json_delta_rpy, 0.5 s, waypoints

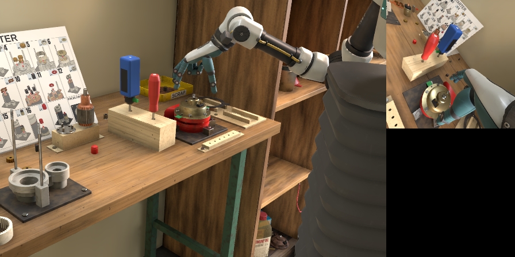R 462 -345 132, 0 1 -100, 100 -8 0, 95, tips 15 -8 124, 23 102 125, 6 102 125, -10 40 66, -22 39 60. Base. Camera 335 988 557, 9 -92 -38, -99 -12 7

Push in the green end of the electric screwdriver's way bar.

{"arm": {"position": {"x": -1.7, "y": 9.6, "z": 57.9}, "rotation": {"roll": 13.8, "pitch": -1.5, "yaw": -7.9}, "grip": 0.98, "thumb": {"thumb_x": 0.0, "thumb_y": -0.1, "thumb_z": 0.0}, "index": {"index_x": -0.1, "index_y": -0.1, "index_z": 0.0}, "middle": {"middle_x": -0.1, "middle_y": 0.7, "middle_z": 0.1}, "ring": {"ring_x": 0.0, "ring_y": -0.5, "ring_z": 0.5}, "little": {"little_x": 1.0, "little_y": -0.1, "little_z": 0.1}}}
